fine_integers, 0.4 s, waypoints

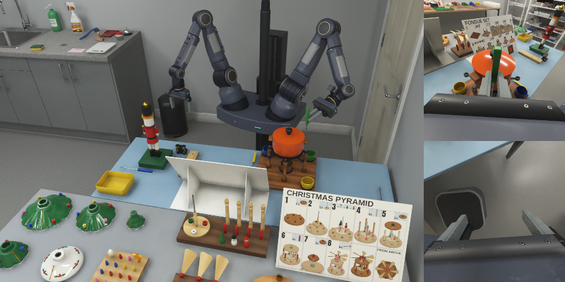R 270 -379 891, 0 0 -100, 0 -100 0, 110. L 290 363 1019, 81 -48 -34, -51 -86 0, 11. Base. Camera 1690 722 1902, -69 -44 -58, -50 86 -6
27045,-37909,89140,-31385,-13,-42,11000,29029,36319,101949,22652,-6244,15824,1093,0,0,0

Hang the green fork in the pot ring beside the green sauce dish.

27050,-37908,89139,-31376,-13,-31,11000,29017,36349,97455,22711,-6152,15845,41,-6,12,0
